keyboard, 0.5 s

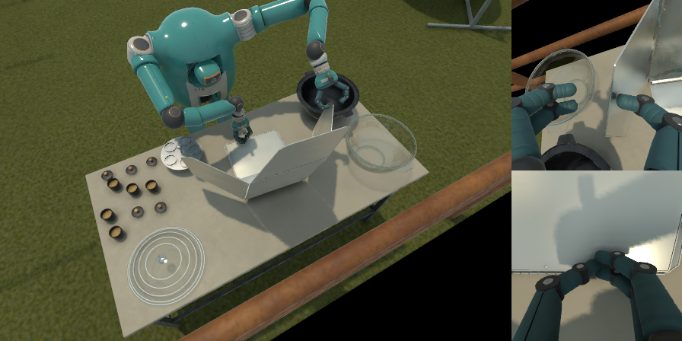R -64 1164 900, 13 98 -13, -92 7 -38, 0, tips 0 -5 142, 12 6 144, -12 5 142. L 330 850 834, 42 68 -60, -91 32 -27, 46, tips 0 32 129, 12 -31 131, -12 -31 131. Base. Camera 1185, 0 85 52, 100 0 0

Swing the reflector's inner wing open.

L> d60 f8 s18 k2 e6 l6 x1
